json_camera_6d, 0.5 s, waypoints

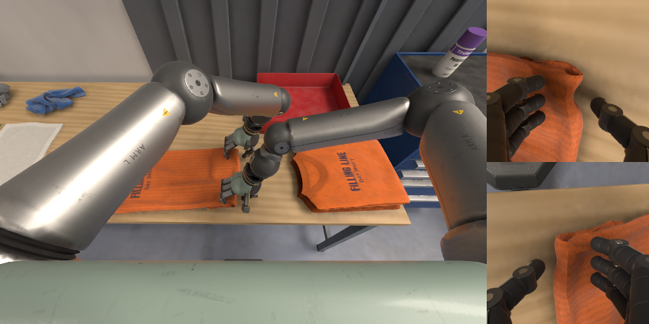R -29 118 684, -36 50 79, -93 -19 -30, 50, tips 0 -35 145, 23 33 147, 0 33 147, -23 33 147. L -27 -34 784, -35 51 79, 94 19 29, 50, tips 0 35 145, 23 -33 147, 0 -33 147, -23 -33 147. Base. Head 0 57. Camera 1480, 0 -54 -84
{"right": {"position": [-0.029, 0.118, 0.684], "rotation": [-0.001, 0.844, -0.537, -0.934, -0.192, -0.300], "gripper": 0.050, "thumb": [0.000, -0.035, 0.145], "index": [0.023, 0.033, 0.147], "middle": [0.000, 0.033, 0.147], "ring": [-0.023, 0.033, 0.147]}, "left": {"position": [-0.027, -0.034, 0.784], "rotation": [0.004, -0.839, 0.544, 0.938, 0.191, 0.288], "gripper": 0.050, "thumb": [0.000, 0.035, 0.145], "index": [0.023, -0.033, 0.147], "middle": [0.000, -0.033, 0.147], "ring": [-0.023, -0.033, 0.147]}, "base": [0.000, 0.000, 0.000], "head": [0.000, 1.000]}

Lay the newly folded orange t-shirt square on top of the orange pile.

{"right": {"position": [-0.019, 0.102, 0.658], "rotation": [-0.001, 0.844, -0.536, -0.978, -0.113, -0.177], "gripper": 0.051, "thumb": [0.000, -0.035, 0.145], "index": [0.023, 0.033, 0.147], "middle": [0.000, 0.034, 0.147], "ring": [-0.023, 0.033, 0.147]}, "left": {"position": [-0.017, -0.051, 0.759], "rotation": [0.006, -0.839, 0.544, 0.980, 0.114, 0.165], "gripper": 0.051, "thumb": [0.000, 0.035, 0.145], "index": [0.023, -0.033, 0.147], "middle": [0.000, -0.034, 0.146], "ring": [-0.023, -0.033, 0.147]}, "base": [0.000, 0.000, 0.000], "head": [0.000, 1.000]}
